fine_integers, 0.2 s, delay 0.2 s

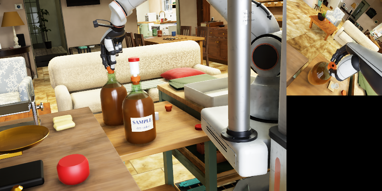R 702 468 292, -1 2 -100, 94 34 0, 28, tips 22 43 176, 34 93 177, 9 92 177, -15 61 79, -31 59 72. Base. Camera -729 451 531, 96 -9 -27, -11 -99 -8
70224,46812,29228,-17948,-25616,-161,2793,2227,4342,17554,3389,9343,17746,893,9187,17704,-1472,6079,7905,-3136,5933,7186,0,0,0

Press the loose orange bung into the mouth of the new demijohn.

70075,46769,27247,-17991,-25683,-239,1304,2485,6732,16761,3170,8070,17424,832,8074,17292,-1425,6053,7935,-3071,5957,7211,-20,-11,-1
